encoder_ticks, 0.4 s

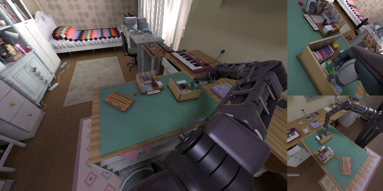R joints 7 102 -56 55 -10 44 107, 295 -669 141, -5 0 -100, 100 -7 -5, 15, tips 12 25 104, 20 53 105, 5 53 105, -8 34 55, -18 33 50. Torso joints 666. Base. Head -38 46. Camera 113 -54 603, 55 -43 -72, -62 -79 0
2128,3206,1416,2670,1934,2550,3262,15,12,25,104,20,53,105,5,53,105,-8,34,55,-18,33,50,666,0,0,2048,1615,2572

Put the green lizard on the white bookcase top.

2126,3190,1416,2664,1933,2541,3255,15,12,25,104,20,53,105,5,53,105,-8,34,55,-17,33,50,666,0,0,2048,1615,2572
